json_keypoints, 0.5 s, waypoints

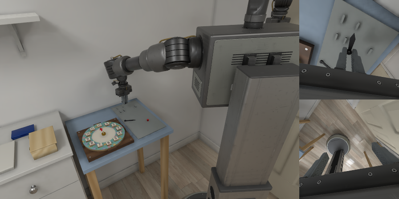R 454 -358 487, 0 0 -100, 0 -100 0, 110. L 522 546 78, 1 1 -100, 68 -73 0, 13. Camera -621 376 755, 86 -1 -50, -3 -100 -4
{"right": {"points": [454.1, -358.0, 606.8, 454.0, -293.0, 486.8, 453.9, -423.0, 486.8]}, "left": {"points": [521.3, 545.4, 197.9, 533.6, 534.3, 77.9, 511.2, 558.4, 77.9]}}

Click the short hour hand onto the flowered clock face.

{"right": {"points": [453.5, -357.9, 607.1, 453.6, -292.9, 487.0, 453.4, -422.9, 487.1]}, "left": {"points": [415.9, 587.1, 202.9, 416.6, 576.3, 83.0, 415.3, 596.3, 82.9]}}
